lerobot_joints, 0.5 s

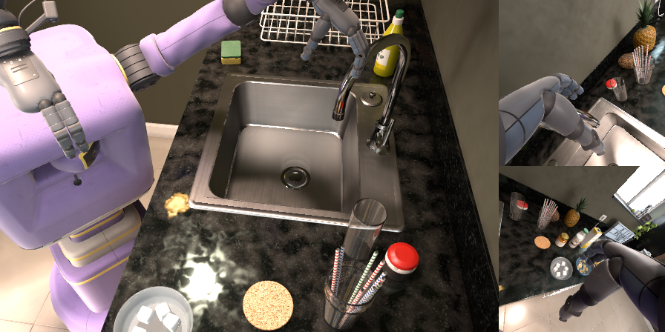R joints 154 7 -85 74 -76 100 -111, 449 8 1283, 0 0 -100, 100 0 0, 83, tips 17 -11 104, 26 92 107, 7 92 107. L joints 149 56 -95 67 86 -98 36, 547 475 1258, 6 -15 -99, -90 -43 1, 83, tips 17 11 104, 26 -92 107, 7 -92 107. Torso joints 235. Camera 974 -29 1700, -53 39 -75, 60 80 -1
{"right_j1.pos": 154.2, "right_j2.pos": 6.9, "right_j3.pos": -85.4, "right_j4.pos": 73.9, "right_j5.pos": -76.3, "right_j6.pos": 100.5, "right_j7.pos": -111.1, "right_grip.pos": 100, "right_thumb_x.pos": 16.7, "right_thumb_y.pos": -10.8, "right_thumb_z.pos": 104.2, "right_index_x.pos": 26.3, "right_index_y.pos": 91.7, "right_index_z.pos": 106.6, "right_middle_x.pos": 7.2, "right_middle_y.pos": 91.7, "right_middle_z.pos": 106.6, "left_j1.pos": 149.5, "left_j2.pos": 56.0, "left_j3.pos": -95.0, "left_j4.pos": 66.9, "left_j5.pos": 86.0, "left_j6.pos": -98.0, "left_j7.pos": 36.1, "left_grip.pos": 100, "left_thumb_x.pos": 16.7, "left_thumb_y.pos": 10.8, "left_thumb_z.pos": 104.2, "left_index_x.pos": 26.3, "left_index_y.pos": -91.8, "left_index_z.pos": 106.6, "left_middle_x.pos": 7.2, "left_middle_y.pos": -91.8, "left_middle_z.pos": 106.6, "t1.pos": 235.2}

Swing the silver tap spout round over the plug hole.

{"right_j1.pos": 154.2, "right_j2.pos": 6.8, "right_j3.pos": -85.3, "right_j4.pos": 73.9, "right_j5.pos": -76.3, "right_j6.pos": 100.5, "right_j7.pos": -111.0, "right_grip.pos": 100, "right_thumb_x.pos": 16.7, "right_thumb_y.pos": -10.8, "right_thumb_z.pos": 104.2, "right_index_x.pos": 26.3, "right_index_y.pos": 91.7, "right_index_z.pos": 106.6, "right_middle_x.pos": 7.2, "right_middle_y.pos": 91.7, "right_middle_z.pos": 106.6, "left_j1.pos": 145.3, "left_j2.pos": 53.4, "left_j3.pos": -95.2, "left_j4.pos": 56.9, "left_j5.pos": 82.5, "left_j6.pos": -93.7, "left_j7.pos": 37.1, "left_grip.pos": 100, "left_thumb_x.pos": 16.7, "left_thumb_y.pos": 10.8, "left_thumb_z.pos": 104.2, "left_index_x.pos": 26.3, "left_index_y.pos": -91.8, "left_index_z.pos": 106.6, "left_middle_x.pos": 7.2, "left_middle_y.pos": -91.8, "left_middle_z.pos": 106.6, "t1.pos": 235.2}
